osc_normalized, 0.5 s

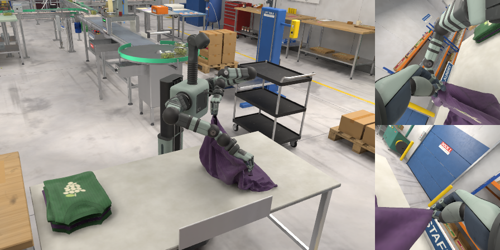R 617 -358 996, 35 11 -93, 94 -7 34, 0, tips 11 37 104, 18 42 105, 4 36 105, -11 38 102. L 289 -164 1150, 12 -35 -93, -28 89 -37, 0, tips 10 -47 100, 17 -34 102, 1 -41 105, -10 -38 102. Base. Camera 1074 -1781 1925, -46 78 -43, 86 52 2

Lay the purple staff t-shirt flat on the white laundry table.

[0.002, 0.008, 0.002, -0.004, 0.001, -0.004, 0.99, 0.000, 0.000, 0.000, 0.000, 0.000, 0.000, 0.000, 0.000, 0.000, 0.000, 0.000, 0.000, 0.002, 0.010, 0.001, -0.004, 0.001, 0.000, 1.00, 0.000, 0.000, 0.000, 0.000, 0.000, 0.000, 0.000, 0.000, 0.000, 0.000, 0.000, 0.000, -0.171, -0.286, 0.001]
